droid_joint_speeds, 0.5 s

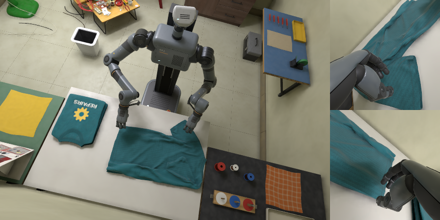R joints 21 47 -35 117 20 -71 51, 590 -187 72, 10 1 -100, 99 3 10, 30, tips 17 24 123, 26 70 124, 6 70 125, -15 71 121. L joints -6 27 -8 134 20 -81 12, 483 250 69, 5 0 -100, -98 20 -5, 30, tips 17 -23 123, 26 -70 125, 6 -70 124, -15 -70 121. Torso joints 620. Base. Camera 948 31 1324, -40 2 -92, -24 96 13

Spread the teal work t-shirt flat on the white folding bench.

[-0.01, -0.03, -0.04, -0.06, -0.02, 0.03, 0.00, 0.69, 0.000, 0.000, 0.000, 0.000, 0.000, 0.000, 0.000, 0.000, 0.000, 0.000, 0.000, 0.000, -0.22, 0.19, 0.23, 0.04, 0.71, 0.19, -0.70, 0.69, 0.000, 0.000, 0.000, 0.000, 0.000, 0.000, 0.000, 0.000, 0.000, 0.000, 0.000, 0.000, 0.000, 0.000, 0.000, 0.000]
